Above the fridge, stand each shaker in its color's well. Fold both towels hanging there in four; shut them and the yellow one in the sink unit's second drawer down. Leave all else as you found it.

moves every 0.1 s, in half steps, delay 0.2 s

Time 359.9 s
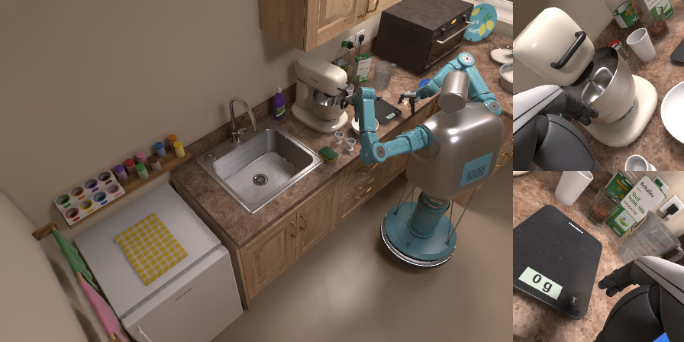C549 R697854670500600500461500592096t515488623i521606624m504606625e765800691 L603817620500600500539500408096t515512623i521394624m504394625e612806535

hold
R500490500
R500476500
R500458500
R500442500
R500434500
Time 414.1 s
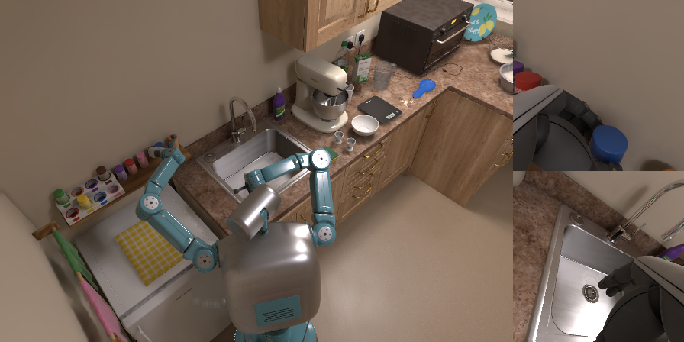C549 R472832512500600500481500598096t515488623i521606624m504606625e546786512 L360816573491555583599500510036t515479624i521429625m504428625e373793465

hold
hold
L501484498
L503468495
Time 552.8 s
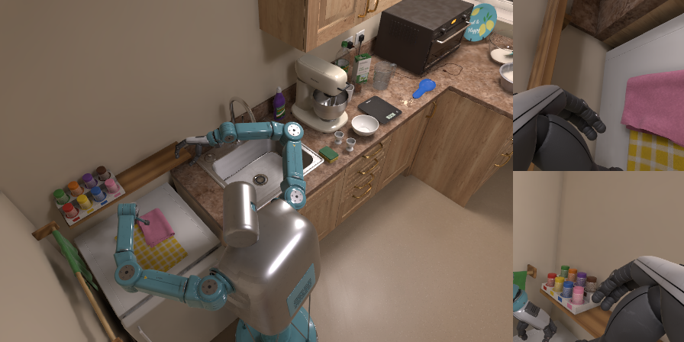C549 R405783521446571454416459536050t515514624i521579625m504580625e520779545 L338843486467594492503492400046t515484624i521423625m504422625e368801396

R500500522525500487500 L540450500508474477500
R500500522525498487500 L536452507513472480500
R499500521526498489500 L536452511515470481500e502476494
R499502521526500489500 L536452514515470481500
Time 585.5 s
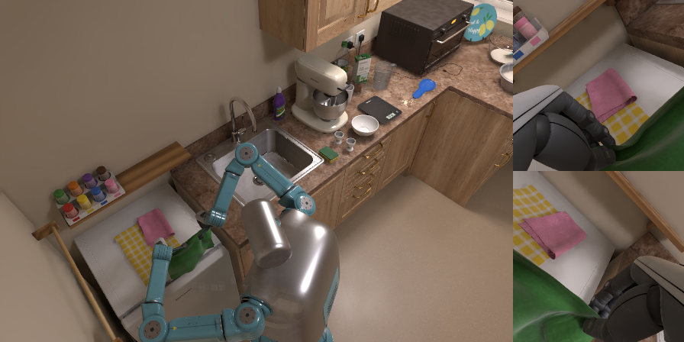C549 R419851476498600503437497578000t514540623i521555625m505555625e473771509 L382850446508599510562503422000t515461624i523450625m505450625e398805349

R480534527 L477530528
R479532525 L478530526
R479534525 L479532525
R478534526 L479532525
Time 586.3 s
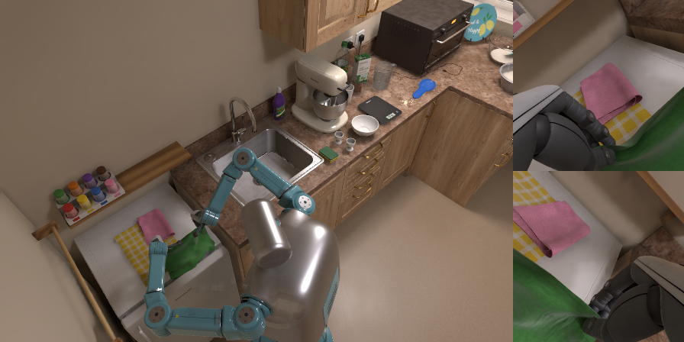C549 R410865487498600503437497578000t514540623i521555625m505555625e470781512 L373864457508599510562503422000t515461624i523450625m505450625e399811362

R479532525 L478532526
R480534527 L478532526
R479534525 L479530525
R480530523e500534507 L481528521
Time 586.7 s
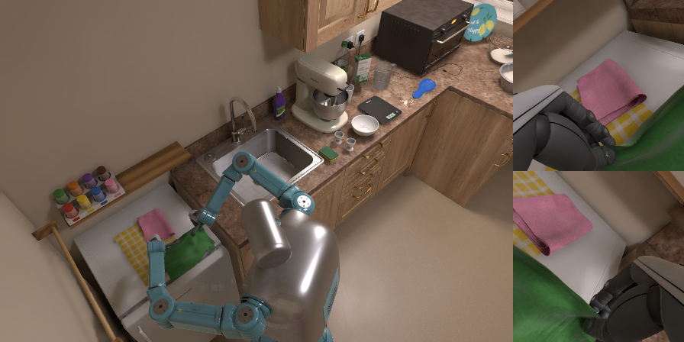C549 R405872493498600503437497578000t514540623i521555625m505555625e470789514 L368870463508599510562503422000t515461624i523450625m505450625e400815370

R484526521e502536508 L484526521
R489518517e501528506 L487518516
R493512510 L492510509
hold
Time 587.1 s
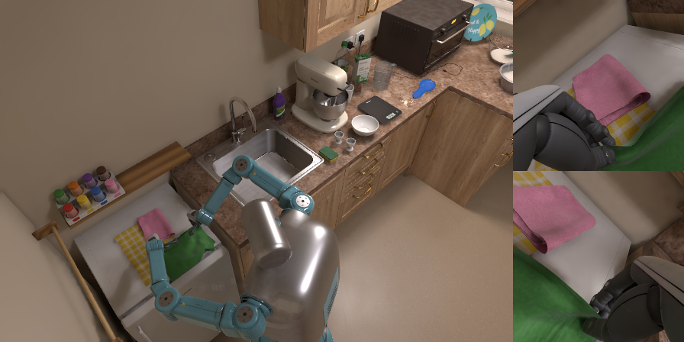C549 R401879498498600503437497578000t514540623i521555625m505555625e469796515 L364877468508599510562503422000t515461624i523450625m505450625e403819378

L499502502
R500500500
hold
hold
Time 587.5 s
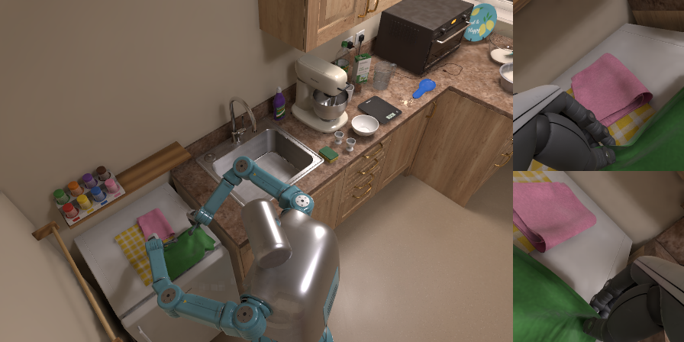C549 R401881499498600503437496578000t514540623i521555625m505555625e469798516 L363878469508599510562503422000t515461624i523450625m505450625e404820380

hold
hold
L498500499
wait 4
R497500505 L495500504
R492502509 L492502509
R490504512 L491502513
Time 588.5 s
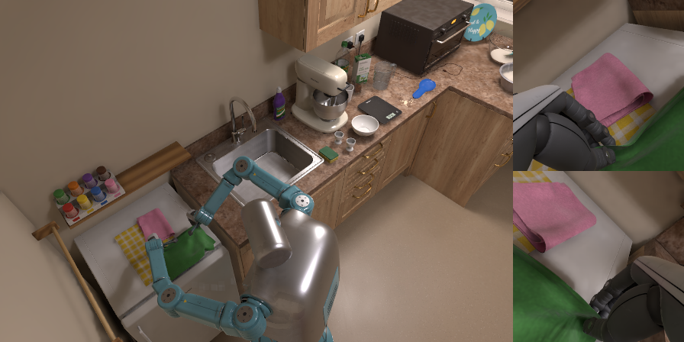C549 R400881499498600503437496578000t514540623i521555625m505555625e469798516 L363878469507599510562503422000t515461624i523450625m505450625e404820380

R490502512 L491502513i497510496
R493500510t502507497i500495497m500499498 L492502509t501492497i498503498m500500499
R495500508t501494500i500506500m500508500 L493500507t500504499i499491500m500489500
R495500508t501485501i500514500m500513500 L494500506t500513500i499483501m500485500
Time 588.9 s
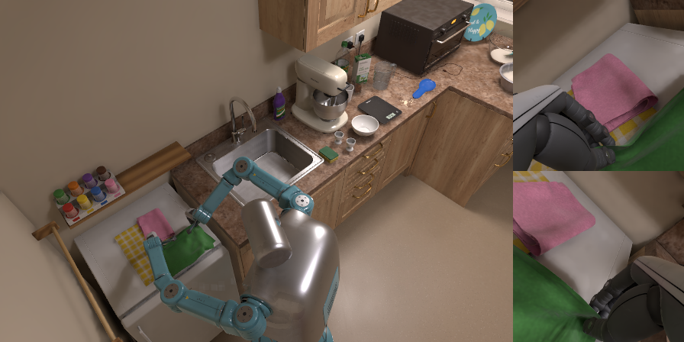C549 R398881502498600503437496578000t514540623i521555625m505555625e469798515 L361879472508599510562503422000t515462624i522450625m504450625e406820385

R494500506t501483502i500515501m500513501 L496500507t500515501i499482500m500486500
R495500504t500489501i500509500 L496500507i500488500m500489500
R495500504i500503500 L496500507i500496500
R497500505 L497500505t500501500
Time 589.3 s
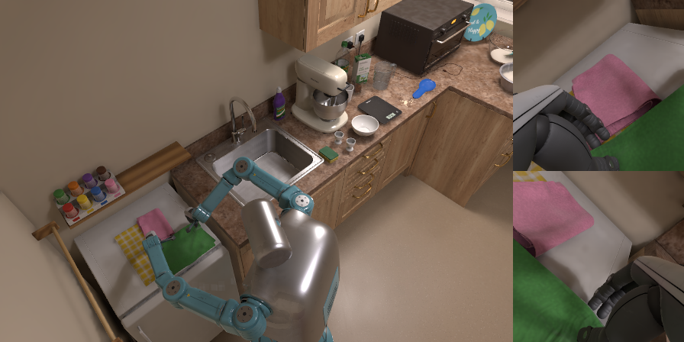C549 R397881503498600503437496578027t515527624i521568626m504568625e469799516 L360879473508599510562503422025t515473624i521433625m504435625e408820388

R496500507 L495500504
R496500507 L496500507
R495500504 L496500507
R495500504 L495498504
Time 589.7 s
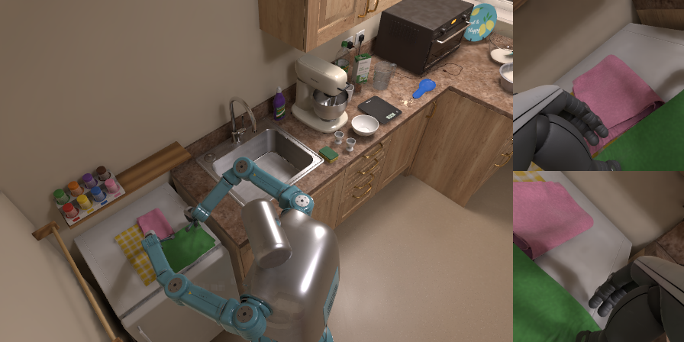C549 R396881504498600503437496578030t515524624i521569625m504570626e469799516 L359879474508599510562503422030t515476624i521431626m504430625e409820390

R495496504 L497496505
R497492505 L497492505
R497486505 L497488505
R498478503 L496478502
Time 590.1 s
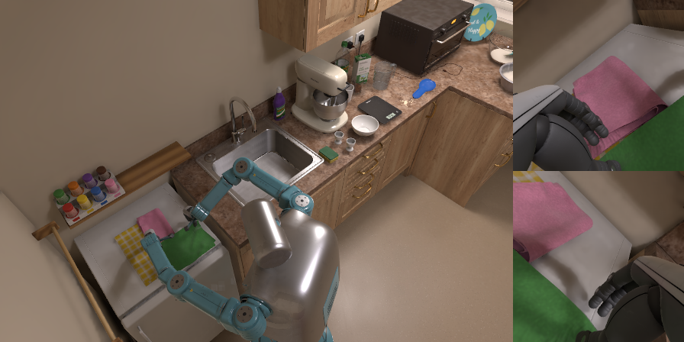C549 R395881505498600503437496578030t515524624i521569625m504570626e469799515 L358878475508599510562503422030t515476624i521431626m504430625e411820394

R500468500 L500468500
R503460495e505474503 L502460497
R505456492e504468500 L505456492
R509460489 L509458487
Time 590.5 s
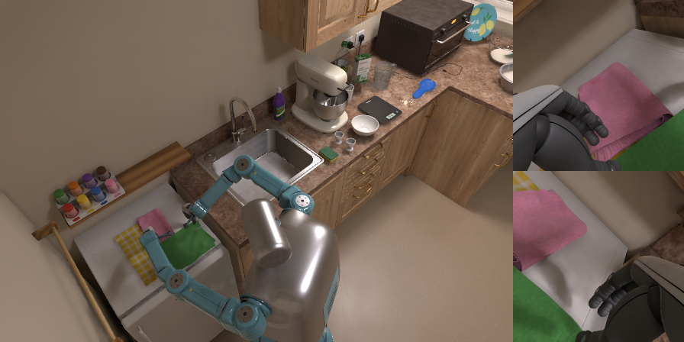C549 R395875506498600503437496578030t515524624i521569625m504570626e470797516 L358873476507599510562504422030t515476624i521431626m504430625e410817394

R510466488 L511464486
R507480493 L508482491
L502494497
R500500500
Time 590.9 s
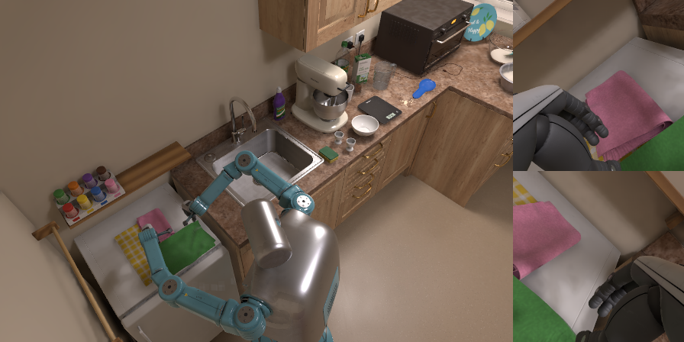C549 R397867503497600503437496578030t515524624i521569625m504570626e472791517 L360865473507599510562504422030t515476624i521431626m504430625e406814386

hold
Rt500497500i500502500m500502500 Lt500503501i500497500m500497501
R500500500500494500500t500496500i500504500m500504500 L507500500499506502500t500504501i500496500
R501500498498486499500 L516498501499516502500t500503500m500497500e495494492
R504500498498476499500 L529498500498526503500
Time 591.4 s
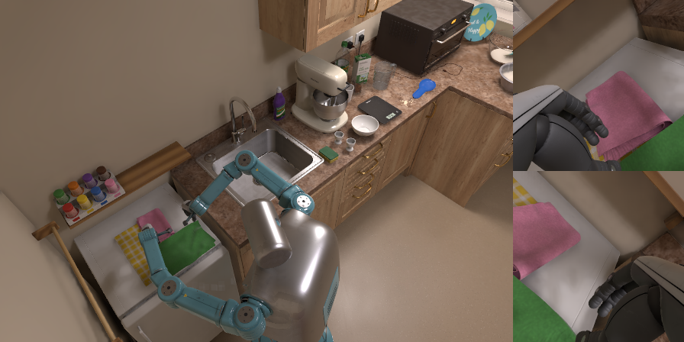C549 R397867503498600503437496578031t515524624i521570625m504570626e472790517 L360864473507599510562503422031t515476624i521430626m504430625e405813385

R504500498499468497500 L538496501498532503500
R504500498499464497500 L545498500498536503500
R502500497498462499500e524490518 L545496500497536505500
R502500497498462499500 L543496499497536505500
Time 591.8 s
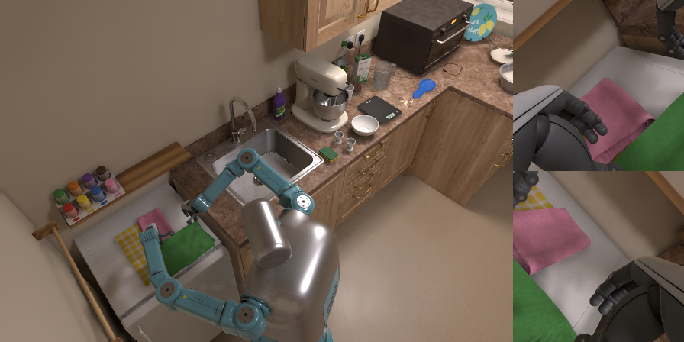C549 R398867503498600502425498567038t515521624i521573625m504574626e475790520 L365864473507599508548504412037t515479624i521427626m504427625e404813383

R503500495498464499500 L543496499498538503500
R503500495498464499500 L543498499498538503500
R502500497498464499500 L543498499497536505500
R504500498498464499500 L545496500497536505500
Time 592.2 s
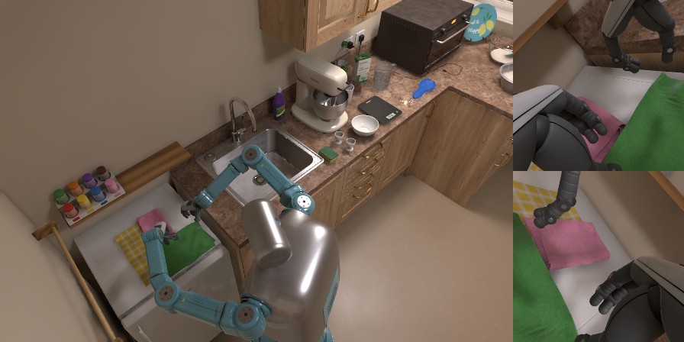C549 R398867502499600501410499544038t515521624i521573625m504574626e480789523 L375863473504600504522503403038t515479624i521427626m504427625e403814381

R504500498499464497500 L543496499496536502500
R502504497501464498500 L545498500498536503500
R502508494503464502500e514514511 L545502500497536505500
R503514492503464502500e506520509 L546510503500536504500
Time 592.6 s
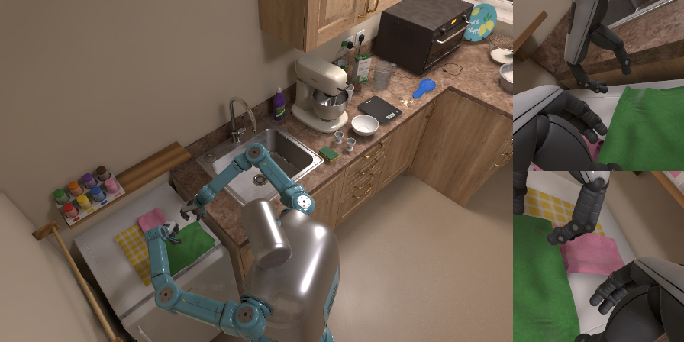C549 R399867501500600500402500518038t515521624i521573625m504574626e483789526 L384862472502600501495501400038t515479624i521427626m504427625e403815381

R503514495504464500500 L548518507502538504500e505510510
R502516494506462502500 L548524507504536505500
R503512492506462502500 L548522507503536507500
R504516493506464502500 L549526505501536506500
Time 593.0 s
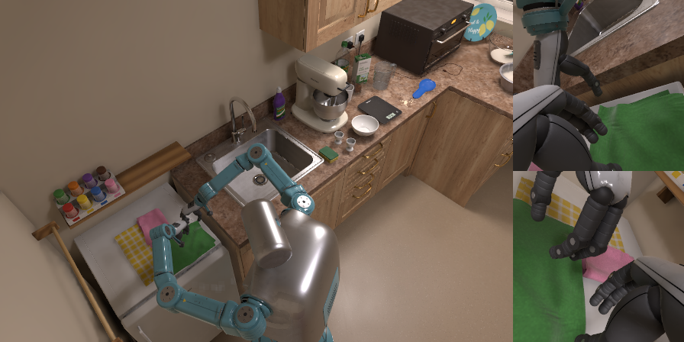C549 R399870500499600503400500491038t515521624i521573625m504574626e485792527 L394865473498600501468501405038t515479624i521427626m504427625e404817382

R502514494506464502500 L548526507502536504500
R502514494506464502500 L547526509504536505500
R503514492506464502500 L545524508504536505500
R503512492504466500500 L543522507502532504500
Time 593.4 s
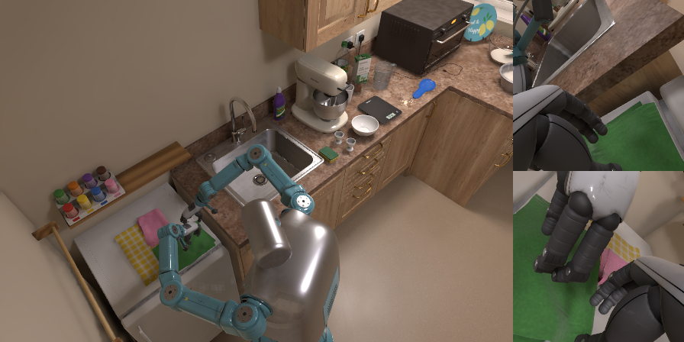C549 R400872499496600507406499465038t515521624i521573625m504574626e485794528 L404870474495600504444501417038t515479624i521427626m504427625e406820385

R502510494503470502500 L537520505502528504500
R502508497503478502500 L527514503502520504500
R501506498502486501500 L518508502501514503500
L509504501
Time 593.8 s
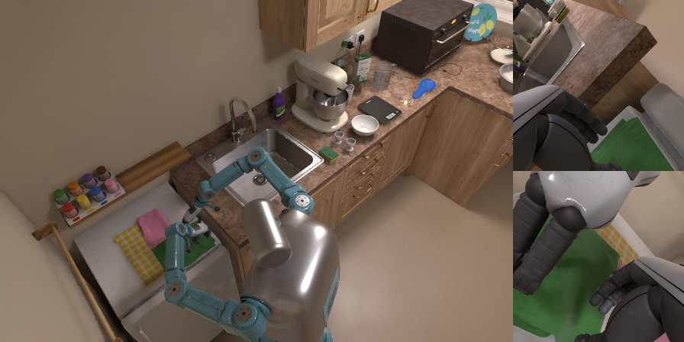C549 R400875497493599509418500443038t515521624i521573625m504574626e485800528 L413875476493599508426500433038t515479624i521427626m504427625e409824389

hold
hold
R500500500
hold
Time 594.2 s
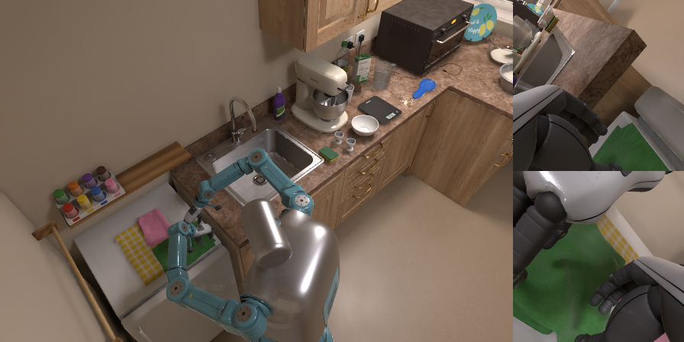C549 R400876497492599509422500438038t515521624i521573625m504574626e485801528 L415876476492599509422500438038t515479624i521427626m504427625e410824390

R499504502 L499504502
R499510502 L497510501
R496518502 L496518502
R493522503503500499500 L495522504
R493522503 L495522504501500498500
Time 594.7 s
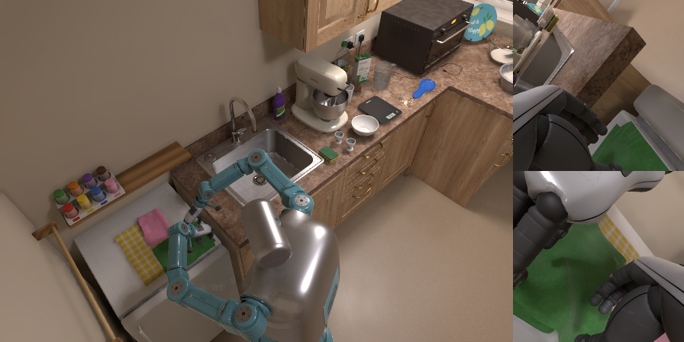C549 R400877497492599509422500438038t515521624i521573625m504574626e485802528 L415877476492599509422500437038t515479624i521427626m504427625e410825390

R496520502 L496518502
R498514503 L498514503
R499508502 L499510502
R499504502
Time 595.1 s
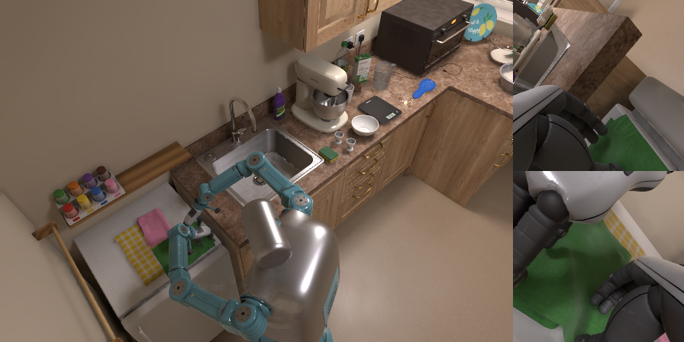C549 R399882498493599510422501438038t515521624i521573625m504574626e483805527 L414881477493599510422501438038t515479624i521427626m504427625e412827391

hold
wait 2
R500502500 L500502500
R500504500 L500504500
R500506500 L500506500
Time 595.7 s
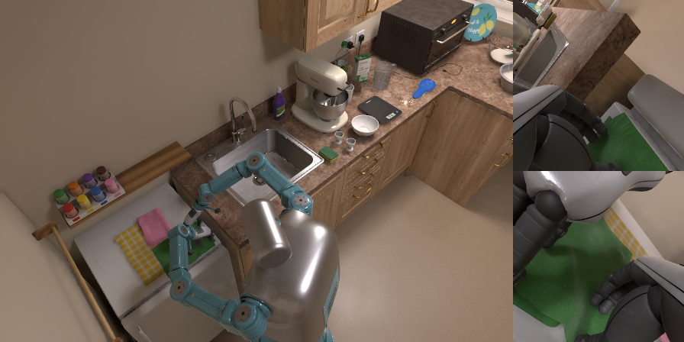C549 R399882498493599510421501438038t515521624i521573625m504574626e483806527 L414882477493599510422500438038t515479624i521427626m504427625e412828392

R500506500 L499506502
R500506500 L499506502
R500506500 L500506500
R500508500
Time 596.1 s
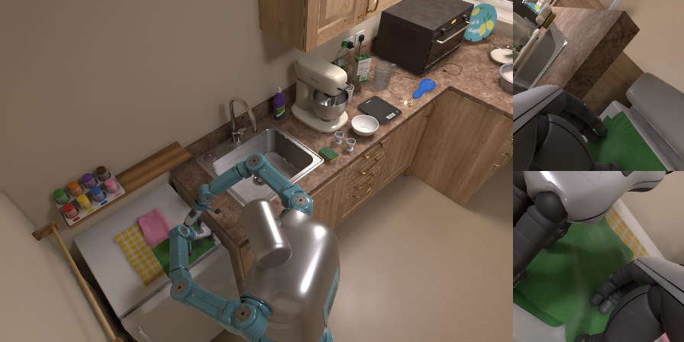C549 R399883498493599510421501438038t515521624i521573625m504574626e483806527 L414883477493599510422501438037t515479624i521427626m504427625e413828392

Li500499500
Rt500503500i500499500m500498499 L498506499t501497500i500502500
R502506501t501510499i500496500m500496499 Lt501491499i500505499m500502500
Rt501516497i500492499m500495499 Lt501486497i500509498m500504499
Rt501516496i500490498m500495499 L498506499t501485497i500510498m500506499
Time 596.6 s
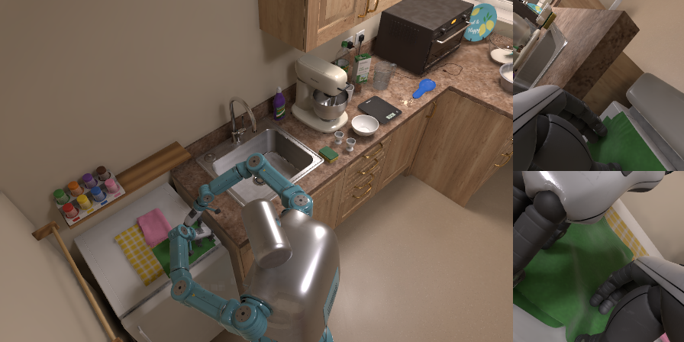C549 R398883498492599510421500438036t515522624i521572625m504573625e483807527 L414884477493599510422501438035t515478624i521428625m504427625e413828392

Rt501513497i500490498m500494499 L498506499t501487496i500510498m500506498
Rt501505499i500495499 Lt501492498m500505499
R500504500500498500500t500499501i500499500 L498506499t500499500i500502500
R500506500t500496502i500501501 Lt499504502i500498501m500501501
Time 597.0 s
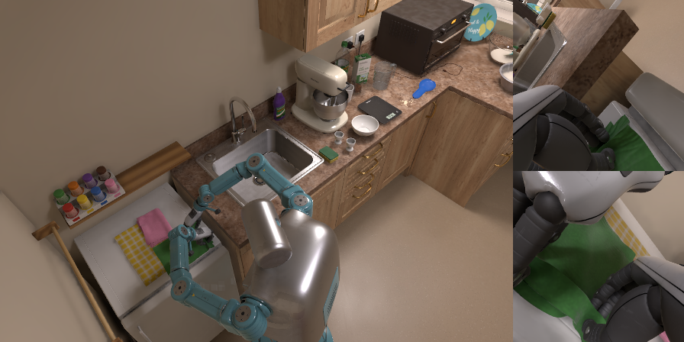C549 R399884498492599510421500438010t516539621i521562623m505566624e483807527 L414884477493599510422501438010t516461620i521440623m504434624e413828392

Rt499495502i500502501m500500501 Lt499506503i500497502
Rt499495502 Lt499506502
Rt500495502i500503502 L497506501i500496502
Rt500493502i500504502m500501501 Lt500505501i500495502m500499501
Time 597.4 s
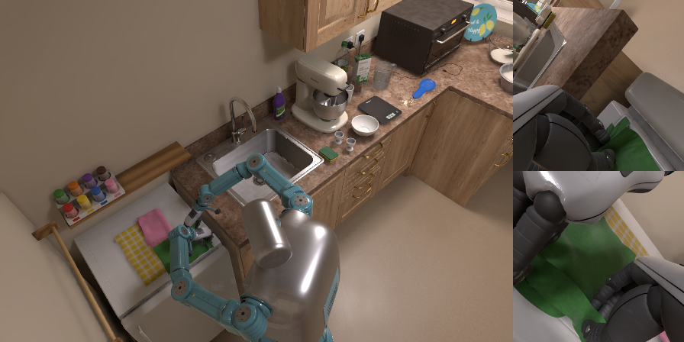C549 R398884498492599510422500437011t516537622i521561623m505564624e483807527 L414884477493599510422501438011t516464622i521441623m504435624e413829392

Rm500500501 Lt500505502m500500501
Rt500494501i500503501 Li501495502
Rt500499501i500502501 Lt500502501
R502506501t501503500i500499500m500499499 L500506500t500494498i500501500m500502499
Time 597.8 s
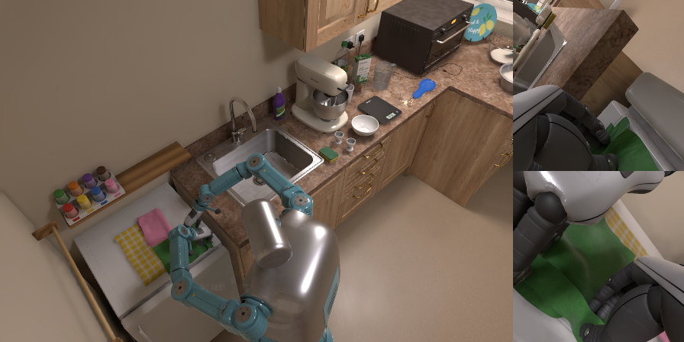C549 R398883498492599510422500437015t515533623i521562625m504565626e483807527 L414884477493599510422501438016t515469624i521440624m504435625e413828392

Rt501508498i500496499m500497498 Lt501488497i500504499m500504499
Rt501509498i500495499m500497499 Lt501488497i500504499m500504499
Rt501511496i500493498m500496499 Lt501488496i500507498m500504499
Rt501512496i500492498m500496499 Lt501490496i500506498m500504498
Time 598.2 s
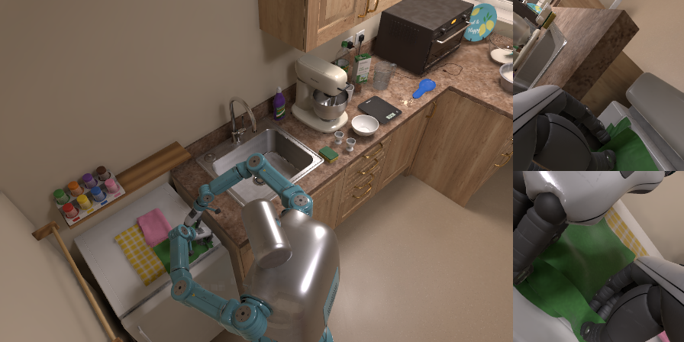C549 R399884498492599510422500437009t515537623i521560624m505563624e483807527 L414884478493599510422501438006t516461622i521442623m504438624e413828392

Rt501511496i500492497m500496499 Li500507498m500504499
R500506500m500497499 Lt501491497
Rt501510496i499492497m500497499 Lt501490497
Li499508497m500503499
Rt501511496m500497499 Lt501489496
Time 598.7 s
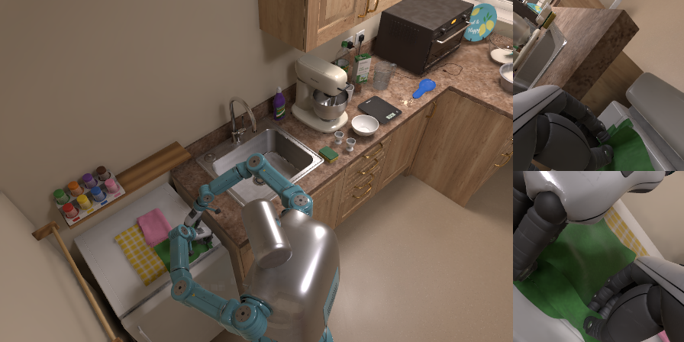C549 R398884498492599510422500437001t516542622i521557624m504559624e483807527 L414884478493599510422501437000t516458622i521444624m504442624e413828392

L498506499i499509497m500504499
Ri500491497m500496499
hold
Lt501488495
Li500510497
Rt501512496
hold
Ri499490497 Lt501487495
Rm500495498 Lm500504499
hold
Rt502513495 Li499510496
Ri500489496
R499500502 L497500498
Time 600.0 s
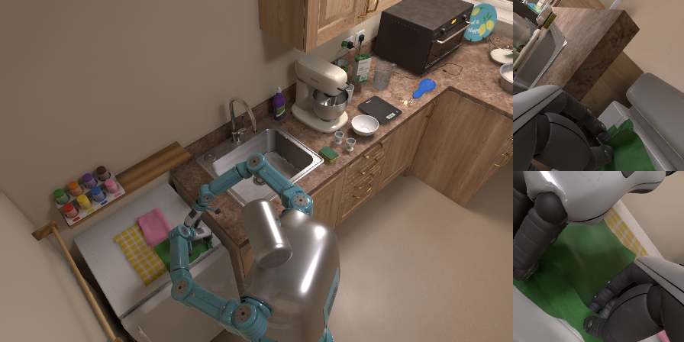C549 R398883498492599510422500437000t516542622i521557625m504558624e483807527 L414884478493599510422501437000t516458622i521444624m504443624e413828392

R497492501 L495490497
R495478497 L493476496499500502500
R492464495497500501500m500496499 L494464494
R490460493 L494462494t502487495
R488464492 L491462492
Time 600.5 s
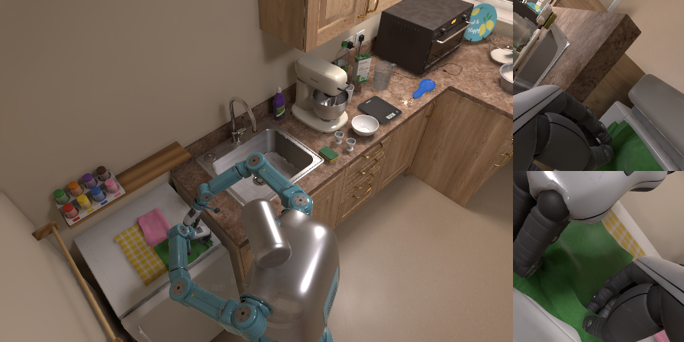C549 R398880497492599510422500437000t516542623i522557625m504557624e483806527 L413880477492599510422500437000t515457622i521444624m504444624e412827391

R483464489499500502500t501514495 L486464489i499511496
R483466486 L484466485m500503498
R482468484499500502500m501496499 L481468485
R479470484t501514494i498488495 L479470484t502486495
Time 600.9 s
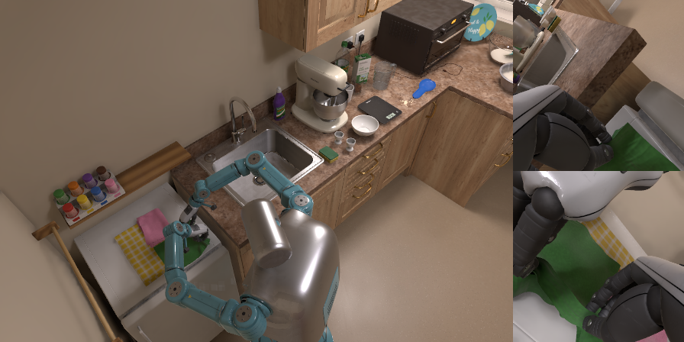C549 R395872495492599509422499437000t516543623i522557625m504556624e482803526 L411872475492599510422500437000t515457622i521444625m504444624e410824389

R476474482e479486484 L477474480
R474478478499500502500m500496498e476488482 L475478479m500504499
R475482479e482490484 L475482479
R479486484499500502500i500487496 L479486484t502486494i499512495
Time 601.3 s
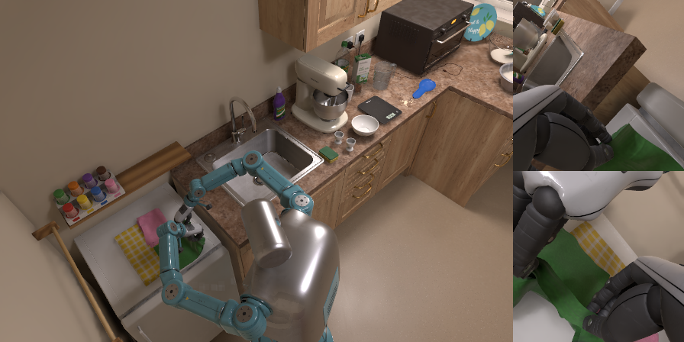C549 R390866492491599508422498437000t516543623i521558625m504556625e479800524 L406866471492599509422500438000t515457623i521444625m504444624e407821386

R485490490 L484490487
R491494492 L489494491
Rt501515494m500496498 Lm501504498
R498498499
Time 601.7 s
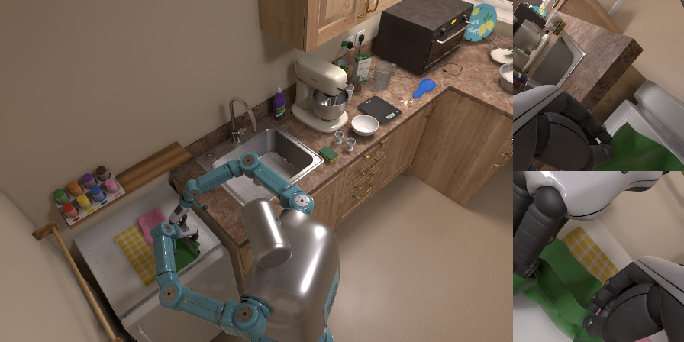C549 R386863488490599507422497437000t516542623i522557625m504555624e475799521 L402863468492599510422500437000t515457623i521444625m504445624e406819384

hold
Ri498487495 L500500500
R500502500m501496499
hold
Rt501516494
hold
Rt501516493
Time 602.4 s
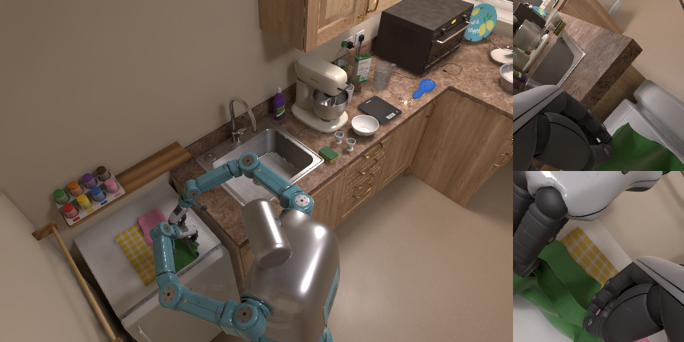C549 R386863488490599507422497437000t516543623i521557626m504554624e475799521 L401863468492599509422500438000t516457623i522444625m504445624e405819384

Rt501516493i499486495
hold
R498500499 L498500499
R492498495t501517493m500495498 L494498494
R484496487499500502500 L487496487
R477494480 L477492480
R472494477499500502500 L472492477
R470494476 L471494474
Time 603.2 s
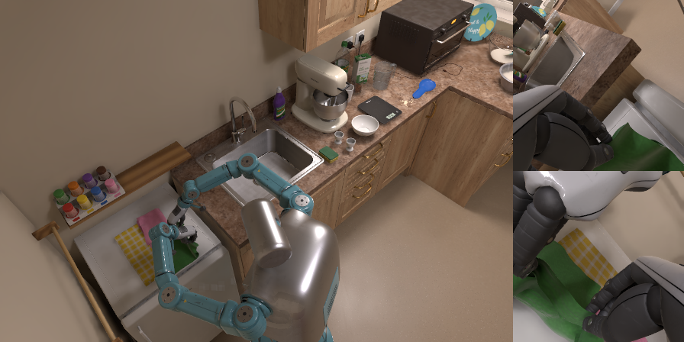C549 R384863487490599507422496437000t516542624i521557626m504554624e473799519 L400863466492599509422500438000t516457623i522444625m504445624e405819383

R470498476501500503500i499486494 L471498474e491490485
R469504478 L470504476
R469510478499500502500 L470510476
R472514477 L472514477
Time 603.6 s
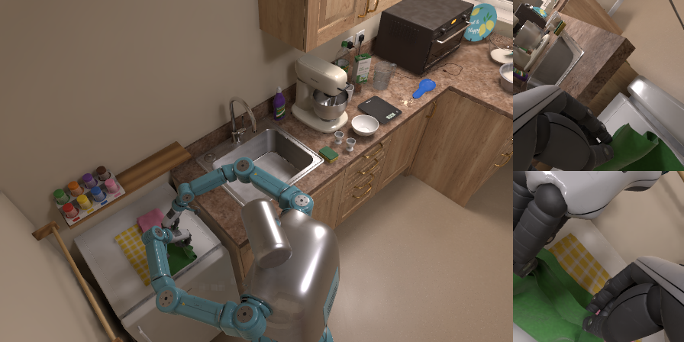C549 R378862482489599507422495437000t516542624i521557626m504554624e468800514 L394862461492599510422500438000t516457623i522444625m504445624e404817379

R474516478499500502500 L472516477
R475520479 L475520479
R476524482498500503500 L477524480
R478528483 L479526481
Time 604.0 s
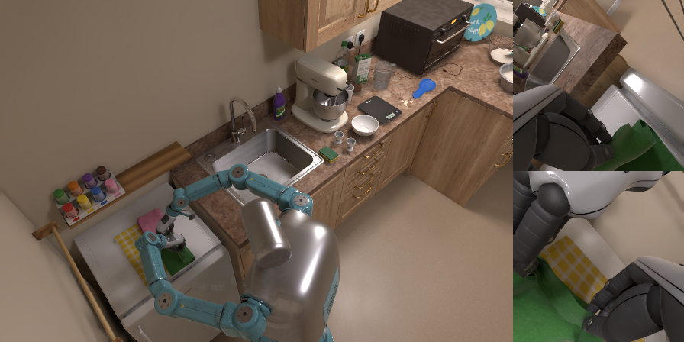C549 R372864477488599506422494437000t516542624i521557626m504554624e463804508 L388864456492599510422500438000t516457623i522444625m504445624e403818377

R479530484 L482530484
R483532486 L485534486
R488534490501500503500 L488534490
R490532493 L490530493
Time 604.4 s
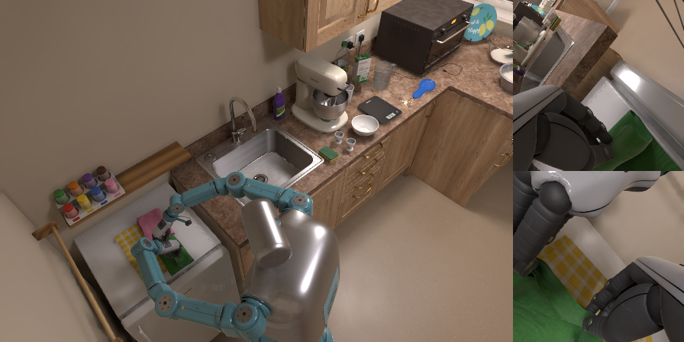C549 R367870473487599505422493437000t516542624i521557626m504554624e459810501 L383870453492599510422500438000t516457623i522444625m504445624e403820376

R493526496499500502500 L492526495
R493518496 L496518495
R496512500 L498510496
hold
